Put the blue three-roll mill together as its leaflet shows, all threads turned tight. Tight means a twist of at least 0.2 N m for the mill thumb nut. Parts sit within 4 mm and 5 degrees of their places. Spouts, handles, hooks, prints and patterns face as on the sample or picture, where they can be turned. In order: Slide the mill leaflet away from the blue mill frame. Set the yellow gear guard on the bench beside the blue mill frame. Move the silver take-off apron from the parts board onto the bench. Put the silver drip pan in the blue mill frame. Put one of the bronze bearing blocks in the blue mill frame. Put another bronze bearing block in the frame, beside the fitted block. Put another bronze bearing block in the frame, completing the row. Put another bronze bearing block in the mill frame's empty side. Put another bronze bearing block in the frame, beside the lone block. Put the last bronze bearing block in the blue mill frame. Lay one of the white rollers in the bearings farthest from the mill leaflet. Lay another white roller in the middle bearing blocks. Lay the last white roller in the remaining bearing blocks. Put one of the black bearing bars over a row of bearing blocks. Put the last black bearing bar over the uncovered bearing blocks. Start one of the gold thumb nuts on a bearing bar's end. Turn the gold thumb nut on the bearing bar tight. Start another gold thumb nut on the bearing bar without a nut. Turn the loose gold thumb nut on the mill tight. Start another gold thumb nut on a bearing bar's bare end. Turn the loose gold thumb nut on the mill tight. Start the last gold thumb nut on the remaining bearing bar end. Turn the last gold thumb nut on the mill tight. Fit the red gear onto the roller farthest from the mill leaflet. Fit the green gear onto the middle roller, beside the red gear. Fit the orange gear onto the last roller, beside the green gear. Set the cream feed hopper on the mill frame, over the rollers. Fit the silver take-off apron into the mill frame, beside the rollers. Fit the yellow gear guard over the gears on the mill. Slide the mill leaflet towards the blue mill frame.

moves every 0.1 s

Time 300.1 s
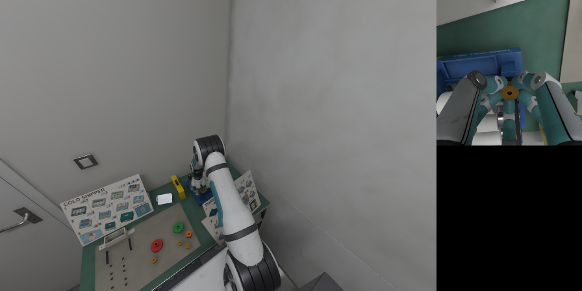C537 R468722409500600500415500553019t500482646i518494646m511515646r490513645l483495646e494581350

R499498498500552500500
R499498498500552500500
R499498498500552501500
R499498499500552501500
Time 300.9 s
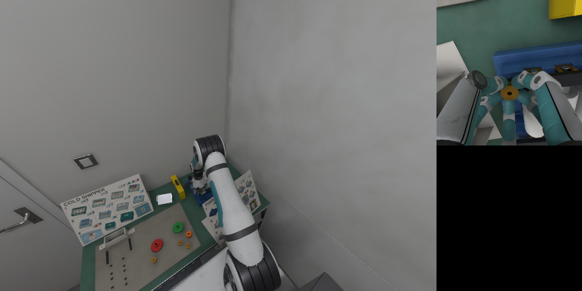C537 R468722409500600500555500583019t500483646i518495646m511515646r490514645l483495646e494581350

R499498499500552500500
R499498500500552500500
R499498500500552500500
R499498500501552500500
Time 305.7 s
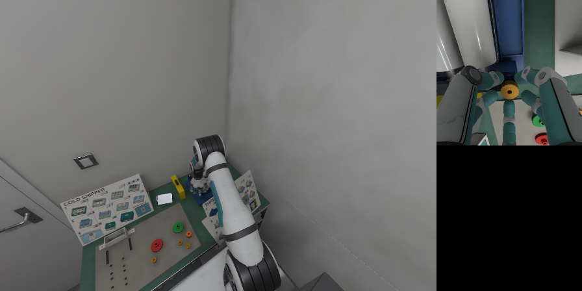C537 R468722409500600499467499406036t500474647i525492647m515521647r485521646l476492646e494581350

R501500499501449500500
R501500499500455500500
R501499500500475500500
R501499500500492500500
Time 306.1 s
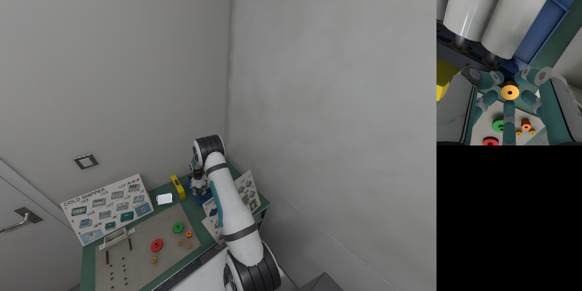C537 R468722409500600500518500402036t500474647i525492647m515521647r485521646l476492646e494581350

hold
Rt500503500i497501500m499498500r501498500l502501500
Rt500506500i494502500m497495500r503496500l505502500
Rm495493500r505493500l508503500
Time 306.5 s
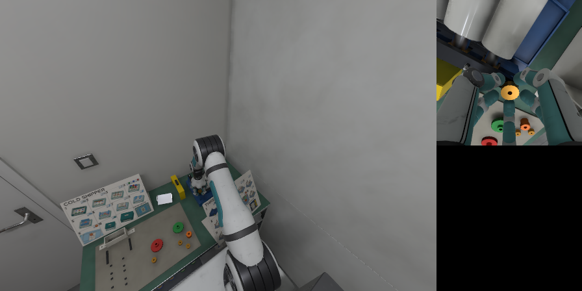C537 R468722409500600500519500402030t500478647i522493647m514519647r486518647l478493647e494581350

Rt500505500i494502500m497496500r503496500l504501500
Rt500505500i494502500m497496500r503496500l505501500
Rt500502499i496501498m498498499r502498499l502501499
R500499499t500506496i490503494m494492495r506492495l509503495
Rt500510493i484505489m490486490r510486490l515505491
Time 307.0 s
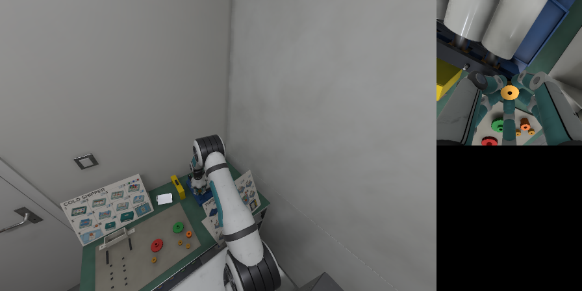C537 R468722410500600500518500402022t500481647i518494648m511516647r489516647l483494647e494581350

Rl514504492
Rt500511494i484506490m490486490r510487490l514505491
Ri484507490r511487490
Rr511488491
Rt500509496i486506492m491488492r510490493l512503494
R501498499500507501500t500511494i484507490m490487490r511488491l514504492
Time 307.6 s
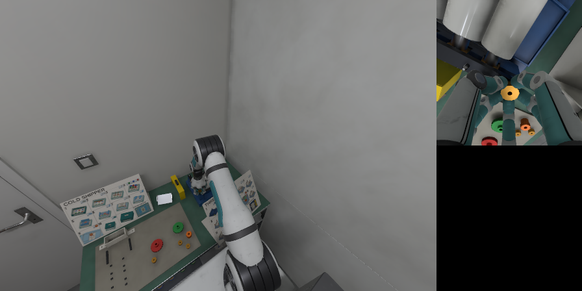C537 R468722409500600500518500402020t500482646i517494646m511514646r489514646l484495645e494581350

R501498499500526500500
R500498499500543500500t500509495i486507492m491489492r509489492l512503493
R500498499500550500500t500507496i488506493m492490493r508491493l510502494
R500498499500552500500t500509495i486508491m490488492r509489492l512503493
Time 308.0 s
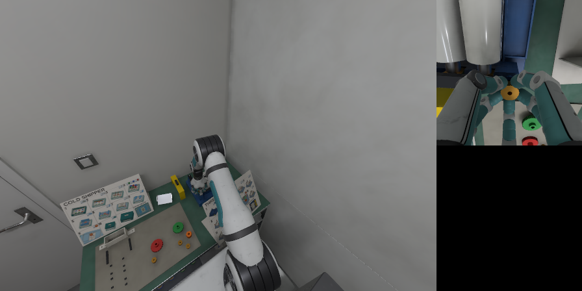C537 R468722409500600500463500407020t500482646i517493646m511514646r490514646l484495645e494581350

R500498499500552500500t500511494i484508490m489487491r510487491l514503492
R500498499500552500500
R500498499500552500500
R500498498500552500500i484509490m490487491r511488491
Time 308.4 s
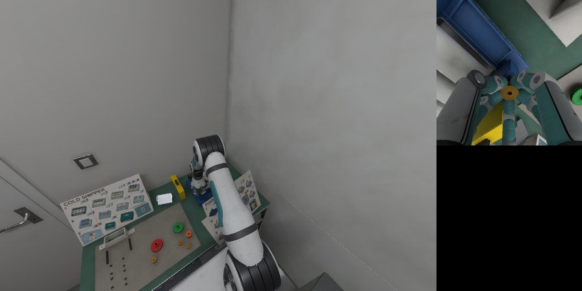C537 R468722409500600500408500462019t500482646i517493646m511514646r489513646l484495645e494581350

R500498498500552500500
R500498499499552500500
R500498498499551500500
R500498498500551500500
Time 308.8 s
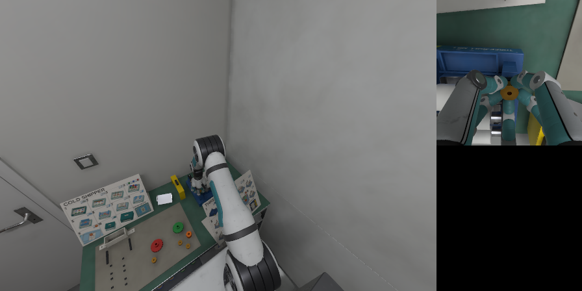C537 R468723409500600500408500539019t500482646i517493646m511514646r489514646l484495645e494581350

R499498498500552500500
R499498498500552500500
R499498499500552500500
R499498499500552500500
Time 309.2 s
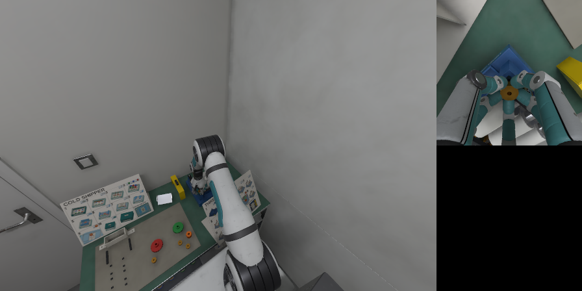C537 R468723409500600500455500589019t500482646i517494646m510514646r489514646l484495645e494581350

R499498499500552500500
R499498499500552501500l515502492
R499498499500552501500
R499498499500552500500
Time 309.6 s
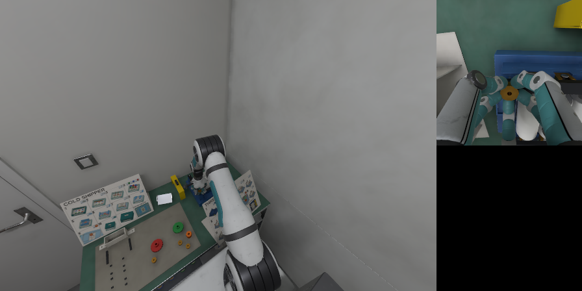C537 R468723409500600500542501591019t500482645i517494646m510514646r489514646l484495645e494581350

R499498499500551500500
R499498499500551500500
R499498500500552500500r513488490
R499498500500552500500
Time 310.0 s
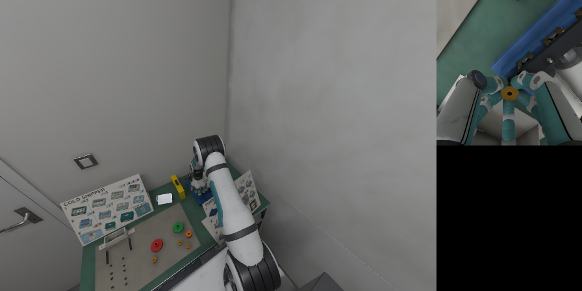C537 R468723409500600499590500544019t500483645i517494646m510515646r489514646l484495645e494581350

R500498500500552500500
R500498500500552500500
R500498500500552500500
R500498499501552500500
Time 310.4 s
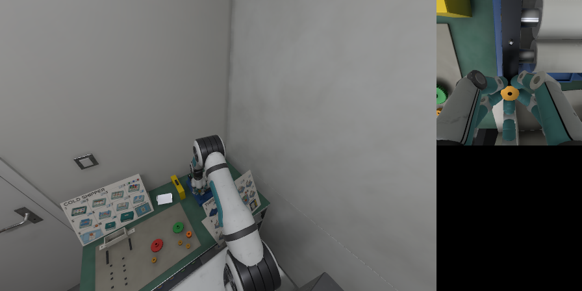C537 R468723409500600499590500457019t500483645i517494646m511514646r489514646l484495645e494581350

R500498499501550500500t500509496i487507492m491488492r511489492l512502494
R500498499500534500500t500504498i494503497m496495497r504495497l505501497
Rt500500499i499500500m499500500r499500500l499500500
R500498499500502500500t500499500i500500499m500501500
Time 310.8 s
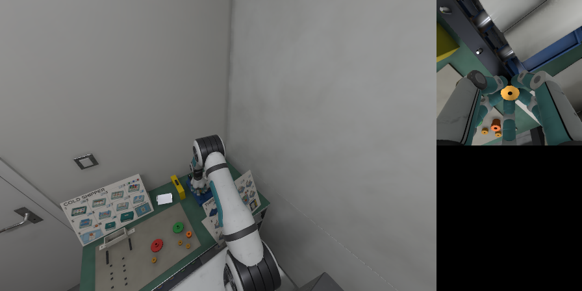C537 R468723409500600500558500419021t500482646i518493647m512515646r489515646l483495645e494581350

Ri500500499r499501500l499499500
Rt500499499i500500499m500501499
Rt500498500i502500500m501501500r499502500l498499500
Rt500495500i505499500m502504499r497504500l495498500
Rt500495501i506499500m503505500r497504500l494498501
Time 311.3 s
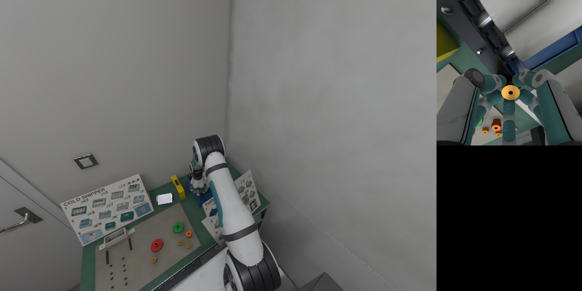C537 R468722409500600500558500419027t500479646i521493646m513517646r487517646l481494645e494581350

Rt500496501i504499500m502504500r498504500
Rl497499501
hold
R501498500500499500500t500499500r499501500
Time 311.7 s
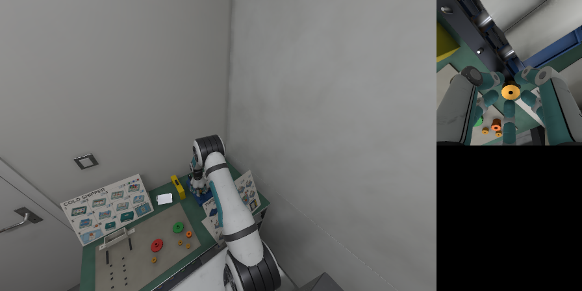C537 R468722409500600500558500419035t500475647i525492646m515521646r485521646l476492646e494581350

R501498500500487500500l499500500
R501499500500472500500
R501499499500460501500
R501499499500452501500
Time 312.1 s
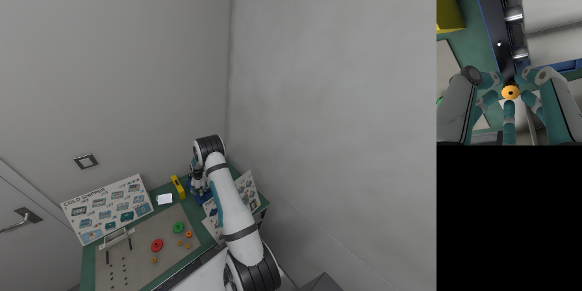C537 R468722409499600500589500455036t500474646i525492646m515521646r485521646l476492646e494581350

R501499499500449500500
R501499499500448500500
R501499499500448500500
R501499500501448501500
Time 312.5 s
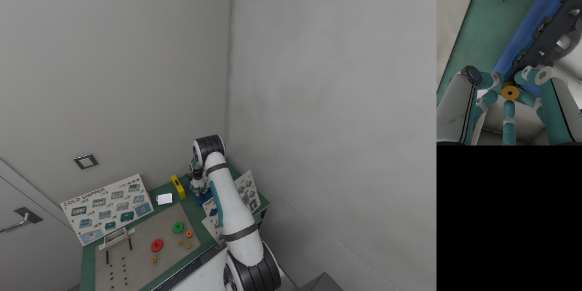C537 R468722409500600500595500532036t500474646i525492646m515521646r485521646l476492646e494581350

R501499500500449501500
R501499499500449500500
R501499499500448500500
R501499499500448500500
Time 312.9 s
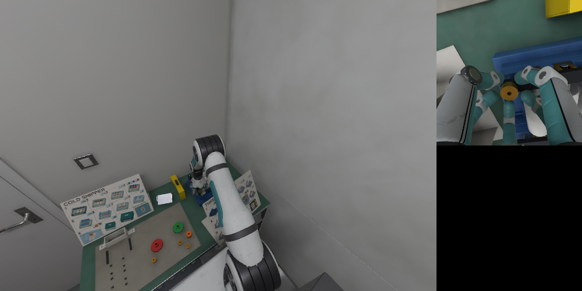C537 R468722409500600499543501590036t500474646i525492646m515521646r485521646l476492646e494581350

R501499500500448500500
R501499500500448501500
R501499499500449501500
R501499499501449500500
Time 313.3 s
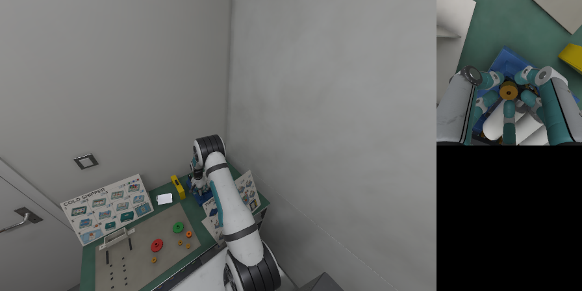C537 R468722409500600500466500594036t500474646i525492646m515521646r485521646l476492646e494581350

R500499499501448500500
R500499499500448500500
R501499500500448500500
R501500500500449500500
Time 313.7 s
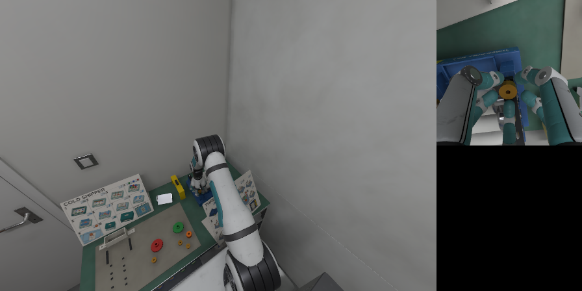C537 R468722409500600500409500541036t500474646i525492646m515521646r485521646l476492646e494581350

R501500499500449500500
R501499499500448500500
R501498499500448500500
R501499500500448501500
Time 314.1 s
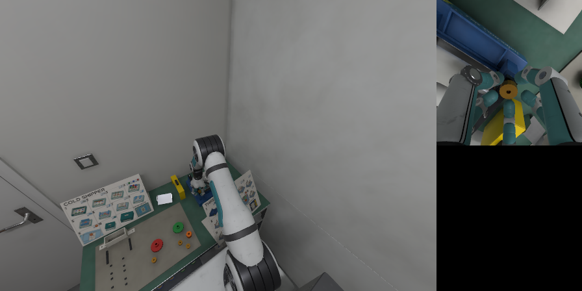C537 R468722409500600499407500464036t500474646i525492646m515521646r485521646l476492646e494581350

R501499499500449501500
R501499499501449500500
R500499499501448500500
R501500499500448500500
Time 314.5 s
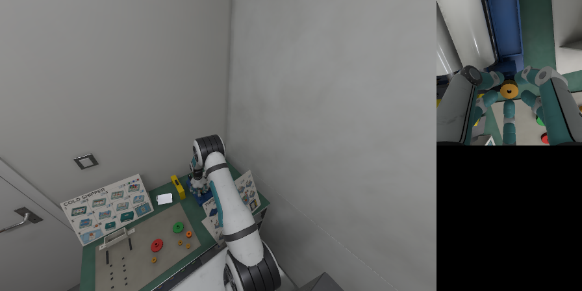C537 R468722409500600500461500408036t500474646i525492646m515521646r485521646l476492646e494581350

R501500500500448500500
R501500500500460501500
R501499499500482501500
R501499499500496500500
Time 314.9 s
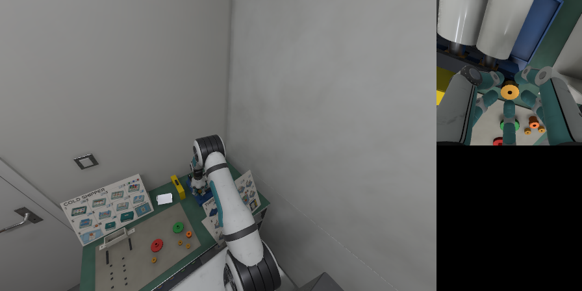C537 R468722409499600499506499400036t500474646i525492646m515521646r485521646l476492646e494581350

hold
Rt500503500i497501500m498498500r501498500l503501500
Rt500507500i494502500m496495500r504495500l506502500
Rt500510500i491503500m495492500r505492500l509503500
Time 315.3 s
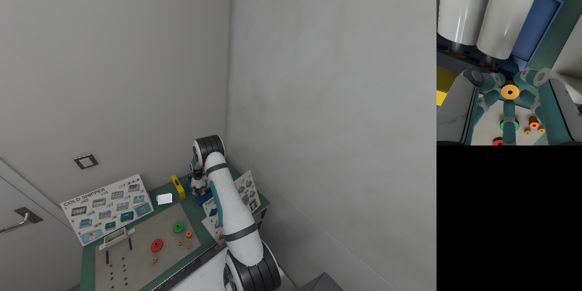C537 R468722409500600499506499400029t500479647i522493647m513519647r486519646l479493647e494581350

Rt500505500i495502500m498496500r503496500l505501500
Rt500499500i495502500m497496500r503496500l505501500
Rt500503498i496501498m498497498r502498498l503501498
Rt500509496i489503494m494491494r506492495l509503495
Rt500514493i483505489m491486490r509488491l515505490
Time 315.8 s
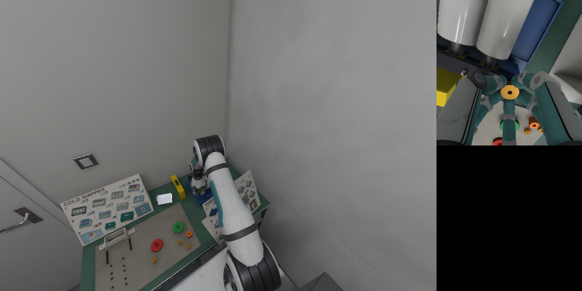C537 R468722409500600499506499400021t500481647i518494647m511515646r489514646l484495646e494581350

Rt500514493i482506489m490485490r510487491l516505490
Rt500510496i488504494m494490494r506491495l510503495
Ri488504494l510503495
Rm494489494
Rt500510495
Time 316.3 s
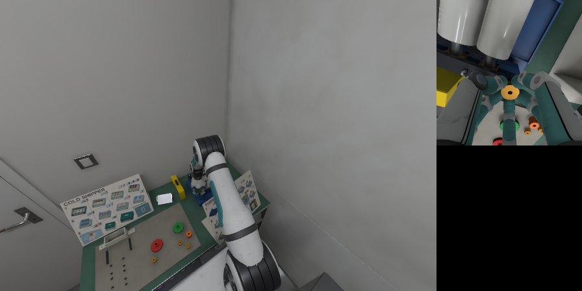C537 R468722409500600500506500400020t500482647i518494647m510515646r490514646l485495646e494581350

R501499499500507500500
R501499499500520500500
R501499499500534500500
R501499499500545500500t500510494i486504492m493488493r506490494
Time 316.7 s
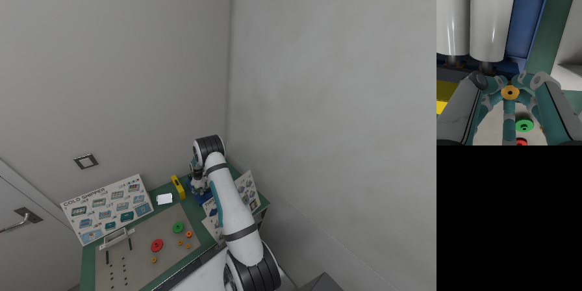C537 R468722409500600500476500403020t500482647i518494647m511515646r490514646l485495646e494581350

R501499499500550500500t500512493i485505491m492487492r507489493l512504493
R501499498500552500500t500513493i483506490m492485491r508487492l514505492
R500498498499552500500t500514493i483506490m491485490r509487491l515505491
R500498498499552500500
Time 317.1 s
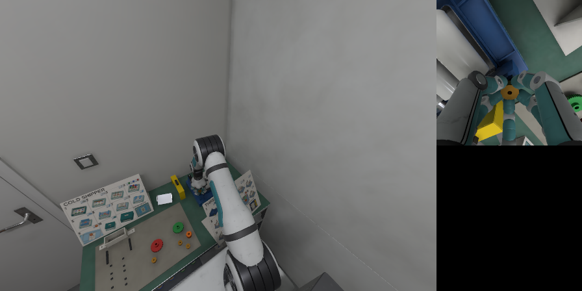C537 R468722409500600500415500448020t500482647i518494646m510515646r490514646l484495646e494581350

R500498498500553500500m492485491
R500498498500553500500
R500498498500552500500
R500498498500552500500
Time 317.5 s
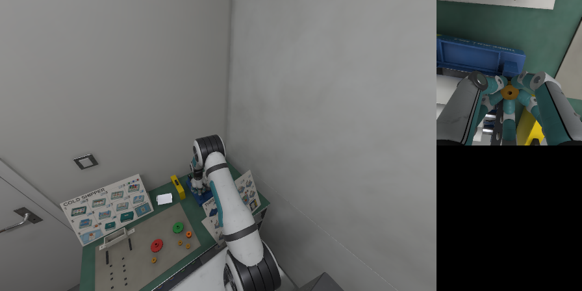C537 R468722409500600500403500525020t500482647i517494646m510515646r490514646l484495646e494581350

R499498498499552500500
R499498498499551500500
R499498498500551500500
R499498498500552500500t500514492i483505490m493484490r508487491
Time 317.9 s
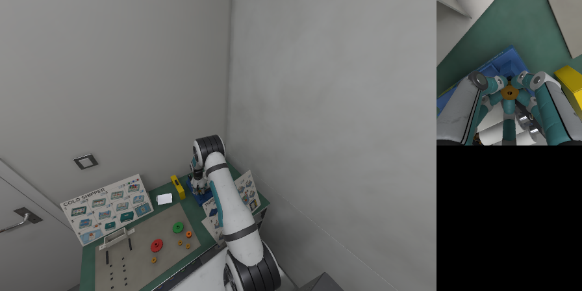C537 R468723409500600500450501587020t500482647i517494646m510515646r490514646l484495646e494581350

R499498499500552501500
R499498499500552500500
R499498499500552500500
R498498499500553500500
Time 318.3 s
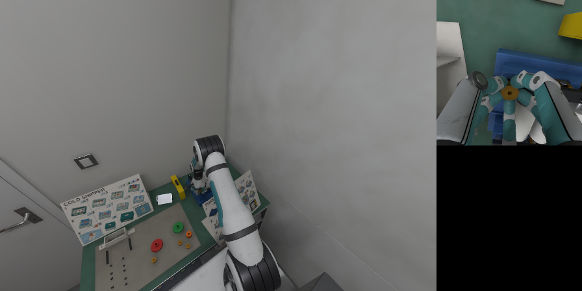C537 R468723409500600499527501596020t500482646i517493646m511515646r490515646l484496646e494581350

R499498500500553500500r507485491l516502491
R499498500501552500500i485508490m490486490l516500491
R499498500501542500500i486511490m488487490l517498491
R499498500500522501500m487488491l517496492
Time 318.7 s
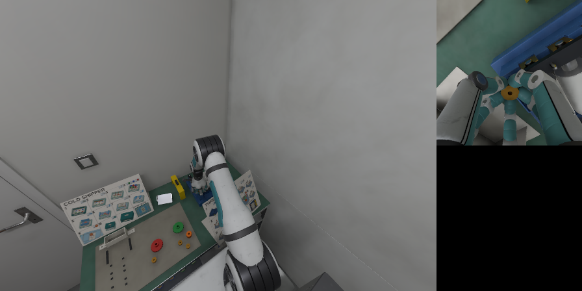C537 R468723409500600500585500553019t500483646i515490646m514512646r491515645l484499645e494581350

Ri486513490m486489490r505484491
Ri487514490m485489490l517494491
R499498500501500500500
Ri487515490m485489490r504484491l518492491
